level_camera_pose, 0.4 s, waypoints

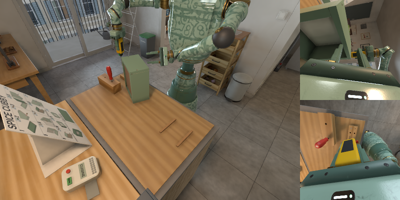R -213 421 994, 0 100 1, 43 0 90, 42. L -12 433 853, -100 8 -6, -9 -93 36, 44. Base. Camera 704, 0 68 73, 100 1 0
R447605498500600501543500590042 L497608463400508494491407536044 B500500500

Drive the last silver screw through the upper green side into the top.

R442621504500600501543500590032 L494619472404523487474436572044
